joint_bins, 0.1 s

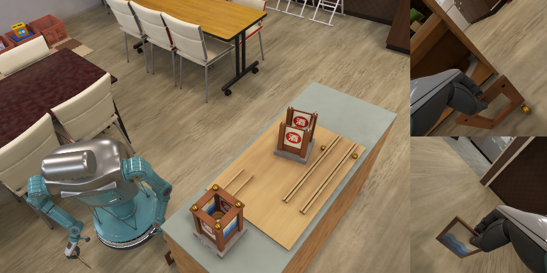R joints -1 33 -47 89 -41 -64 129, 257 -306 254, 0 0 -100, 64 -76 -1, 0, tips 16 37 124, 21 52 125, 5 53 125. L joints 13 19 -50 50 -62 -45 141, 287 294 163, 3 2 -100, -81 -59 -3, 5, tips 15 -36 125, 21 -56 126, 4 -56 126. Torso joints 12. Base. Camera 1190 547 2101, -69 4 -73, 16 98 -10

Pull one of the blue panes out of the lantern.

128 128 128 128 128 128 128 0 128 128 128 128 128 128 128 128 128 129 127 127 125 127 129 130 0 128 128 128 128 128 128 128 128 128 128 128 128 128
